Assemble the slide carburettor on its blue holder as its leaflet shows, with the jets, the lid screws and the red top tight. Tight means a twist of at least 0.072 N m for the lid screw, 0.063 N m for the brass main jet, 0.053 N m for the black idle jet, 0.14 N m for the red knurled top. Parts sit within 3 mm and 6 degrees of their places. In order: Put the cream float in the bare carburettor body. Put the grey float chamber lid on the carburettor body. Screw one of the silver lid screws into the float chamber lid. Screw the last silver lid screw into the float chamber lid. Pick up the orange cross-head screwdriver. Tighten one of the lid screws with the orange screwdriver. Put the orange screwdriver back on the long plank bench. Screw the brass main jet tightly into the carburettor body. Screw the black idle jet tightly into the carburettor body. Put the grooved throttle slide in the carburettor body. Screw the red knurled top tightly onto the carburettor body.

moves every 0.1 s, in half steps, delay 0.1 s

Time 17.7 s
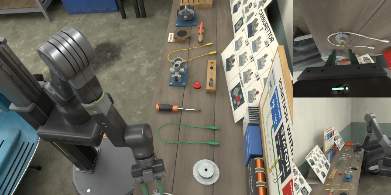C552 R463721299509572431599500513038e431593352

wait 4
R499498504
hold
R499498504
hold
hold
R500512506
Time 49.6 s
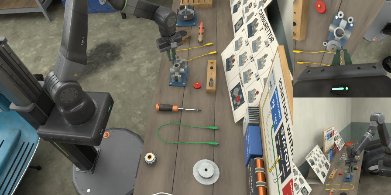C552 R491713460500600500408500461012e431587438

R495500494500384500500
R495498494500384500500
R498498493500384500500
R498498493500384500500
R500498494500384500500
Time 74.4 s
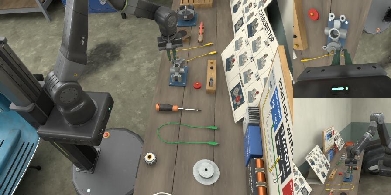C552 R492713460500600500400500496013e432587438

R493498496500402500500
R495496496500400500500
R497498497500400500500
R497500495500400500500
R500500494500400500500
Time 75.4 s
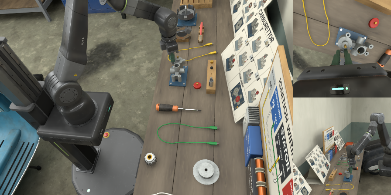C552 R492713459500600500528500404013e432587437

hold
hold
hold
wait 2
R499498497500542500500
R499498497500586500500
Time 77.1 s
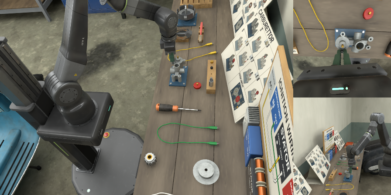C552 R492713459500600500481500402008e432587437

R499498497500582500505
R498498499500548500500
R498498499500522500500
hold
hold
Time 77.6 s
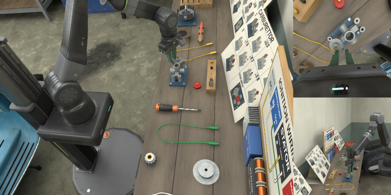C552 R492713459500600500426500432013e432587437

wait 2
R499484497
R501466496501498498500
R514454488501490498500
R535450475500478500505
R561458460500462500500
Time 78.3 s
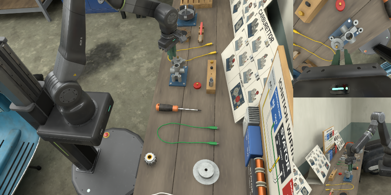C552 R493707458501600500428500430013e430584435

R581470450500450500500
R589486444500442500500
R590500442500436500500
R588516442500434500500
R587530444500436500500
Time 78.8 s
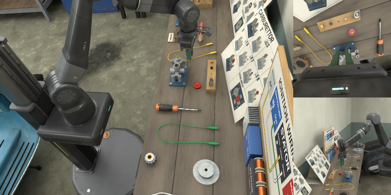C552 R515701445500600500469500405018e440589429

R577546449500442500500
R564556457499448497500
R543556470499462497500
R524550483501476498500
R509536492501488498500
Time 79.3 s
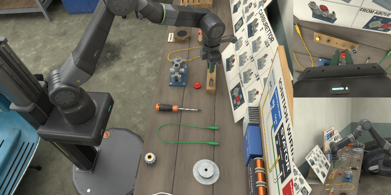C552 R534713432499600500519500402018e457603426

R503522497
R498508499
R498500499
hold
hold
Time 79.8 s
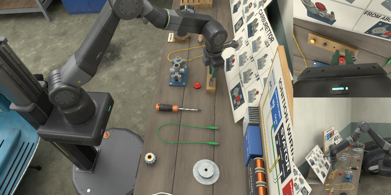C552 R536719431500600500524500403018e460606426

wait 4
R498510499
R498522499
R498526499
R499520497
hold
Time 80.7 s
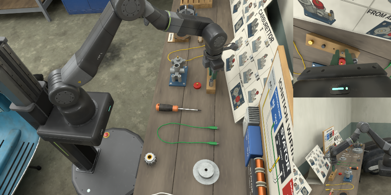C552 R536723431500600500524500403018e462608426

hold
R496498499500500500482
hold
hold
hold
hold
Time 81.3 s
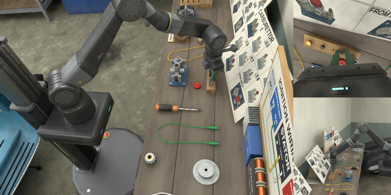C552 R536725431500600500524500403015e462609426

hold
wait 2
R498484499
R497466501500498500500
R487450508500482500500
R476444517500462500500
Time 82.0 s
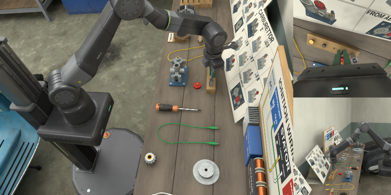C552 R535720432500600500526500403008e461607426

R458446533500442500500
R444454543500426500500
R436466549500416500500
R436476551500416500500
R435486553499416502500
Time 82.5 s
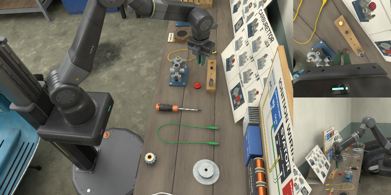C552 R522708443500600500579500438008e449596429

R433490552499418502500
R438496550502432501500
R447502542502450501500
R464508526500472500500
R481512513500488500500
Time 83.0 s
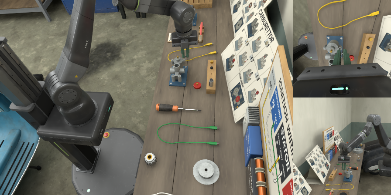C552 R507708456500600500600500495008e439590435

R493508502
R496502499
hold
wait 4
R499500497
R499504497
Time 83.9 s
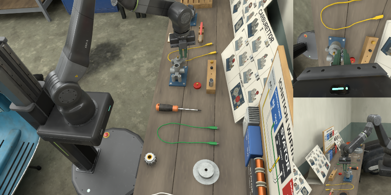C552 R506709457500600500600500498008e438590436

R500506500
R498506499
R498506499
R499508497
R499508497
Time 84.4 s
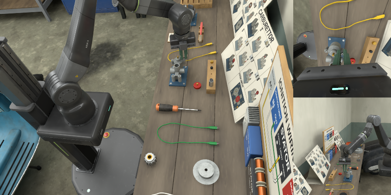C552 R506711457500600500600500498008e439591437

R497506497
R498504499
R498502499
hold
hold
R501500498500548500500
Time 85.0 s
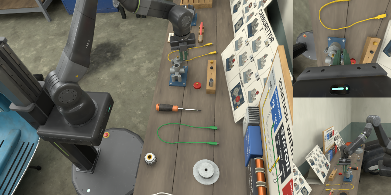C552 R506713457500600500600500498008e440592437

R503500497501596498500
R503500497501614498500
R502500494500616500500
R502500494500618500500
R500500494500618500500
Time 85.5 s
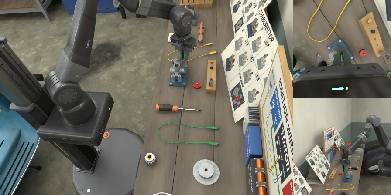C552 R507713457500600500569500428008e441592437

R498500493500616500500
R498500493500616500500
R496500492500616500500
R495500494500616500500
R494500494500616500500
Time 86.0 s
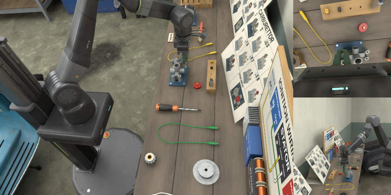C552 R507713455500600500466500406008e441592436

R493500496500616500500
R493500496500616500500
R492500498500616500500
R492500499500616500500
R492500499500608500514
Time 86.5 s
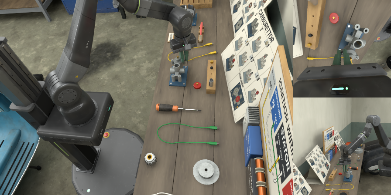C552 R506713454500600500401500487008e440592436

R494500500500568500504
R496500499500524500500
hold
hold
hold
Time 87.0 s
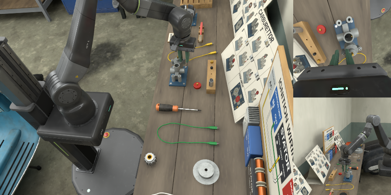C552 R506713454500600500408500539020e440591436

R498498499500492500500
R501498498500450500500
R503496499500406500500
R503496499500388500500
R503498499500384500500
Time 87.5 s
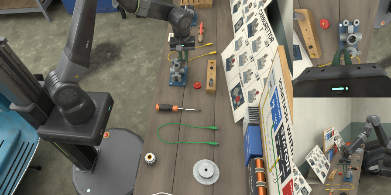C552 R506713455500600500400500503012e440591436

R504498499500384500500
R504498501500384500500
R501498503502384501500
R501498504502384501500
R501498504500384500500
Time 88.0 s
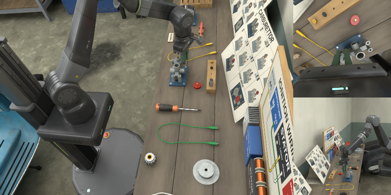C552 R507713455500600500451500413012e441592436

R499498504500382500500
R497498503500382500500
R495498503500384500500
R494498505500384500500
R493498502500384500500
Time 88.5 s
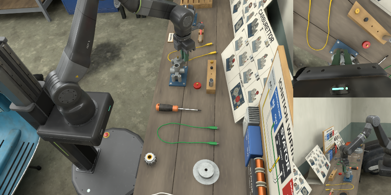C552 R507713456499600500556500417012e441592437

R493498502501384498500
R494498500501392498488
R494498498500432500500
R496498499
hold
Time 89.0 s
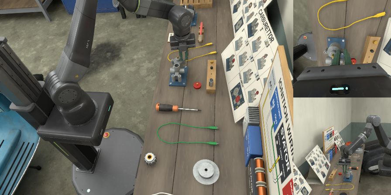C552 R506713457500600500600500497012e440592437

R498498499500500500500
hold
R498498499500508500500
R501498498500548500500
R503498497500592500500
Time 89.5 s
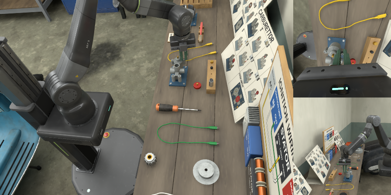C552 R506713457500600500600500496008e440592437

R503498497501612498500
R504498495501616498500
R502498494500616500500
R501498492500616500500
R501498492500618500500
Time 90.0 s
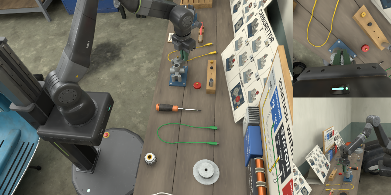C552 R507713456500600500551500414008e441592437

R498498493500618500500
R496498492500616500500
R496498492500616500500
R494498494500616500500
R494498494498616499500
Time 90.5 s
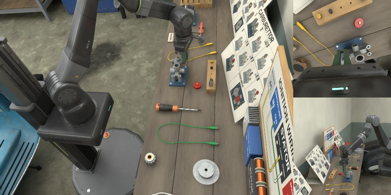C552 R507713455500600500446500416008e441592436

R493498496498616499500
R493498496500616500500
R492498498500616500500
R492498498500608500515
R494498498500568500504
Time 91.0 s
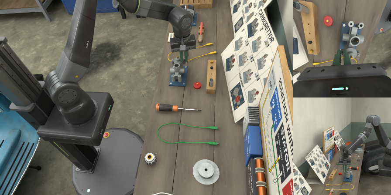C552 R506713454500600500400500510008e440591436

R496498499500524500500
hold
hold
hold
hold
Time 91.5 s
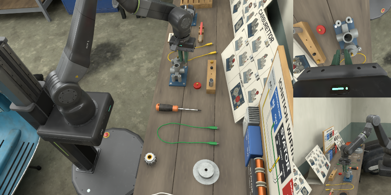C552 R505713454500600500408500539012e440591436

hold
hold
hold
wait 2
R501498498500452500500
R503498497500402500500
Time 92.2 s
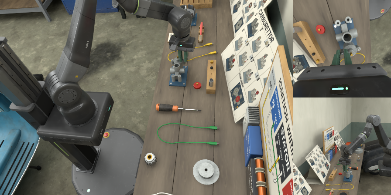C552 R505713454500600500406500534012e440591436

R503498497500384500500
R504498499501384498500
R504498501501384498500
R503498503500384500500
R501498504500384500500
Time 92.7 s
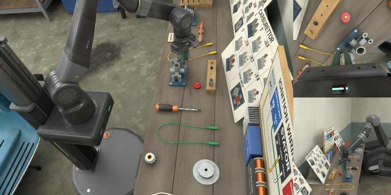C552 R507713454500600500426500433012e440592436

R501498504500384500500
R499498504500384500500
R499498504500384500500
R497498503500384500500
R494498505500382500500
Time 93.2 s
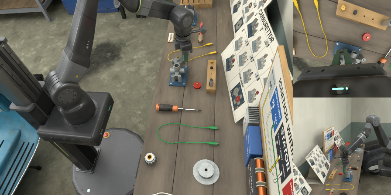C552 R507713456500600500526500403012e441592437

R494498505500382500500
R493498502500384500500
R494498500500384500500
R494498500500392500488
R494498500500432500500
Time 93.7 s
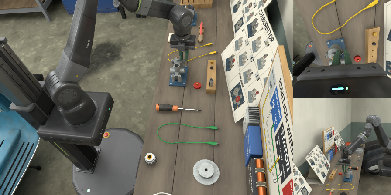C552 R506713457500600500598500479012e440592437

hold
hold
R499498497500508500500
R501498498500548500500
R503498497500594500500
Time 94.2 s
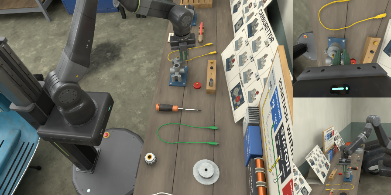C552 R506713457499600500600501492008e440592437

R504498495500614500500
R504498495500616500500
R502498494498616499500
R501498492498616499500
R501498492500616500500
